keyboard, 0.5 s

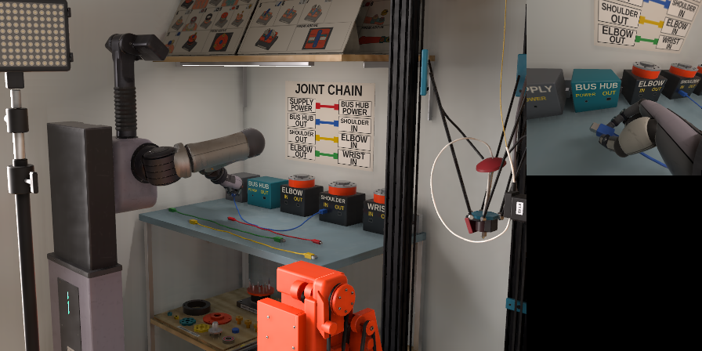R -109 470 2349, -5 76 65, 100 1 6, 4, tips 14 28 104, 14 51 105, 6 38 53, -8 36 47. Base. Camera 1401, 0 17 99, 100 0 0

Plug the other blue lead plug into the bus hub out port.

> d31 f10 s1 e28 x4 thumb -1 -8 3 index -2 8 3
